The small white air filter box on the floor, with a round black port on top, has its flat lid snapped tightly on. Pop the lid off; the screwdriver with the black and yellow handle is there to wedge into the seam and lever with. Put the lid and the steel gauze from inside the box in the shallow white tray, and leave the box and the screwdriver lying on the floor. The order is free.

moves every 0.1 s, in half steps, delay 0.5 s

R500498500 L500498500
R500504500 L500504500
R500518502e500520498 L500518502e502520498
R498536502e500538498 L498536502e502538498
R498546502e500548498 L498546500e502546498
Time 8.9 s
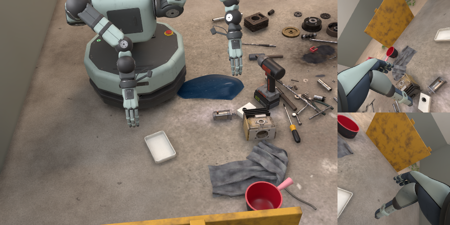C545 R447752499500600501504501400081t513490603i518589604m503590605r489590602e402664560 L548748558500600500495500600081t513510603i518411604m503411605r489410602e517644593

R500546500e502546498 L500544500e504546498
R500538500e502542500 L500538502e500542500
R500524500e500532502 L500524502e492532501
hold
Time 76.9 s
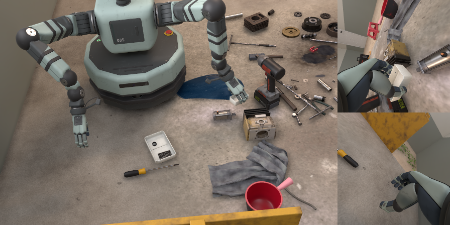C545 R388786501500600494504494400053t513506604i517572605m503572605r489572602e343694559 L560805566527595518448498585043t513489605i517433605m504433605r490433602e532689571

L500538500
L500524500
L500510500
L498502500
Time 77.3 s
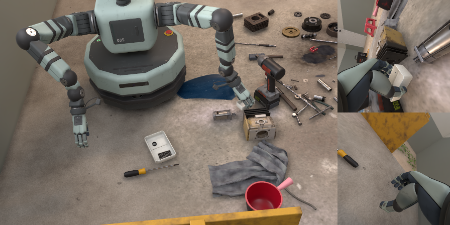C545 R388786501500600494504494400053t513506604i517572605m503572605r489572602e343694559 L567818568527595518448498585043t513489605i517433605m504433605r490433602e538702572

hold
hold
Lt499486498i500508499m500504499
Lt500495500i500503500m500501500r500501500
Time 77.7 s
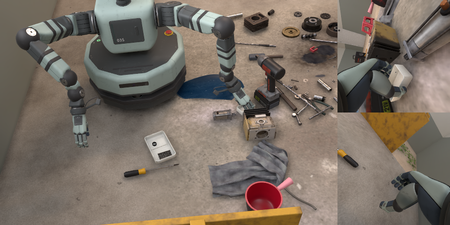C545 R388786501500600494504494400053t513506604i517572605m503572605r489572602e343694559 L567824568527595518448498585043t513489605i517433605m504433605r490433602e539708571

Lt500501500i500499500m500499500r500499500
hold
Li500499500m500499500r500499500
Lt500501500i500499500m500499500r500498500
Lt500503500i500497500m500497500r500496500
Lt500507500i500493500m500494500r500493500
Lt500509500i500492500m500492500r500491500
Lt500506500
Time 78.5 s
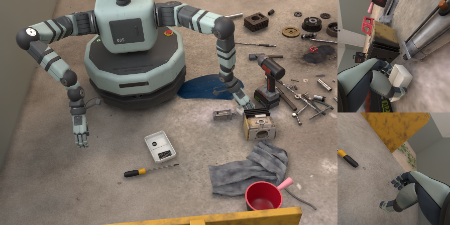C545 R388786501500600494504494400053t513506604i517572605m503572605r489572602e343694559 L567824568527595518448498585047t513491605i517431605m503431605r490432602e539708571

Lm500496500
Lr500499500
L500494500
L500466500i501500500
L502436500
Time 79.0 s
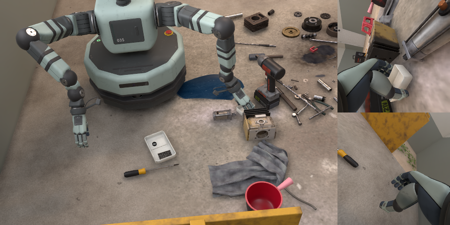C545 R388786501500600494504494400053t513506604i517572605m503572605r489572602e343694559 L567824568527595518448498585062t513499605i517423606m503424605r489423602e539708571

L500420500
L496420498i500499500
L484424495500502502500
L471428489498504504500t500502500i500498500m500498500r500498500
L452434480495506508500
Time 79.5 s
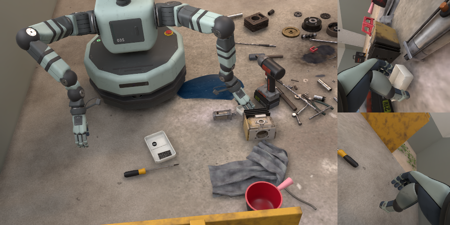C545 R388786501500600494504494400053t513506604i517572605m503572605r489572602e343694559 L567820568527595518448498585064t513499605i517423606m503422605r489422602e538702572

L438438472493508511500t500502500i500498500m500498500r500498500
L428440469493510511500i500498500m500498500r500498500
L426442471493510511500t500502500i500497500m500498500r500498500
L424442469493508513500i500498500m500498500
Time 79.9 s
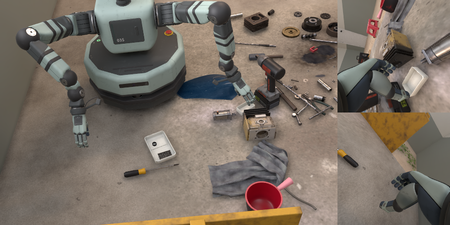C545 R388786501500600494504494400053t513506604i517572605m503572605r489572602e343694559 L565804567526595518449498586064t513499605i518422606m503422605r489422602e532686574

L426442469493508513500t500502500i500498500m500498500r500498500
L426442469493510513500t500502500m500498500
L430446472493510513500
L455464482
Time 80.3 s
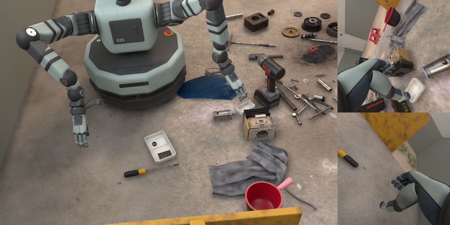C545 R388786501500600494504494400053t513506604i517572605m503572605r489572602e343694559 L551791561520597511454499589069t513502605i518420606m503420605r489419602e523672577

hold
hold
hold
hold
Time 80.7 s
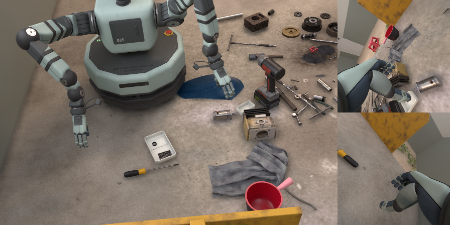C545 R388786501500600494504494400053t513506604i517572605m503572605r489572602e343694559 L535779554511599505461500592074t513504605i518417606m503418605r489417602e512660582

hold
hold
hold
hold
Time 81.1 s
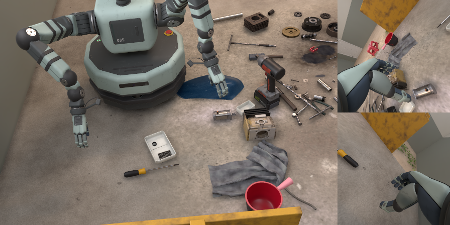C545 R388786501500600494504494400053t513506604i517572605m503572605r489572602e343694559 L531776552508600504462500592075t513505605i518417606m503417605r489417602e509659583

hold
hold
hold
hold
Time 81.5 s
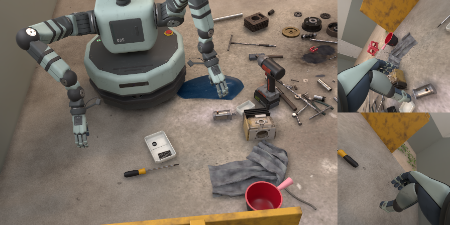C545 R388786501500600494504494400053t513506604i517572605m503572605r489572602e343694559 L531776552508600504462500592075t513505605i518417606m503417605r489417602e510659583

hold
hold
hold
hold
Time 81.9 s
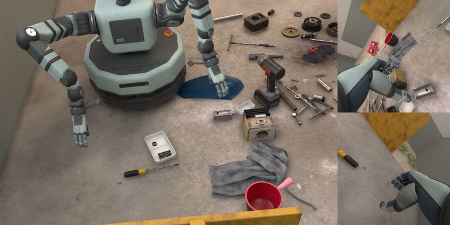C545 R388786501500600494504494400053t513506604i517572605m503572605r489572602e343694559 L531776552508600504462500592075t513505605i518417606m503417605r489417602e510659583

done
